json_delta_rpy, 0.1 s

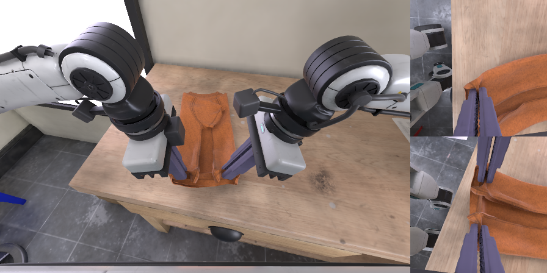R 319 -52 243, 2 37 -93, 100 0 2, 5. L 318 55 242, 3 -18 -98, 100 1 2, 4. Base. Head 0 52. Camera 145 0 590, 62 0 -79, 0 -100 0

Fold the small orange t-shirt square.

{"right": {"position": {"x": -6.6, "y": -0.6, "z": 10.0}, "grip": 0.00}, "left": {"position": {"x": -6.8, "y": 0.1, "z": 10.6}, "grip": 0.00}}
